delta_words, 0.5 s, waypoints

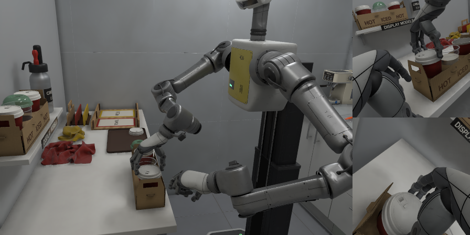R -90 521 939, -2 100 3, -98 -1 -21, 79, tips 11 4 133, 26 99 135, 6 99 135, -12 90 131. L 36 542 826, -27 85 46, 92 37 -15, 47, tips 12 -8 134, 16 -94 136, 6 -47 81, -11 -36 72. Base. Camera 1505, 1 31 95, 100 -2 0

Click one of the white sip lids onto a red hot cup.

R left 3 down 8 close 15t502525499i499486500m501490499r501498500 L right 0 close 1t501500500i500500500m500500500r500500500 B500501500
